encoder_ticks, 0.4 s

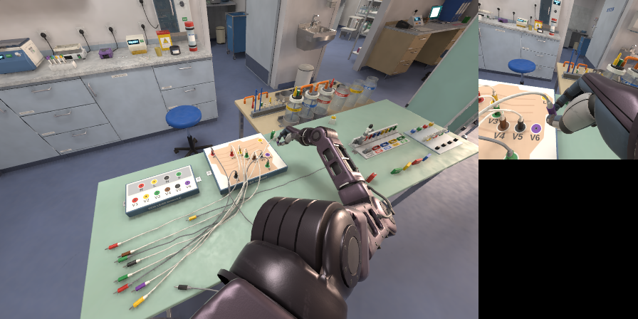R joints -38 39 64 89 74 -49 8, 259 -622 985, 50 17 -85, 58 -79 18, 1, tips 13 29 104, 14 48 106, 5 37 53, -8 36 47, -18 35 43. Torso joints 762. Base. Head -56 48. Camera 92 -70 1482, 37 -56 -74, -83 -55 0
1619,2491,2776,3061,2895,1496,2144,1,13,29,104,14,48,106,5,37,53,-8,36,47,-18,35,43,762,0,0,2048,1405,2589

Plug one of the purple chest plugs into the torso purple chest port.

1750,2550,2701,2844,3054,1441,2056,0,15,44,99,16,35,101,5,38,52,-8,37,47,-18,35,44,762,0,0,2048,1406,2589
